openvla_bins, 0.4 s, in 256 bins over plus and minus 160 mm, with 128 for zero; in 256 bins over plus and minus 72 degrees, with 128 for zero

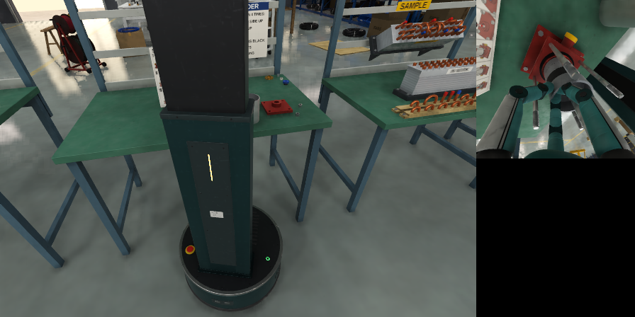R -198 -359 1079, 7 92 38, 18 37 -91, 0, tips 0 -12 151, 5 3 153, -5 3 153. Base. Camera 1328, -3 -79 -62

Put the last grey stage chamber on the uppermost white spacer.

128 129 127 131 127 129 31 128 128 128 128 128 128 128 128 128 128 128 128
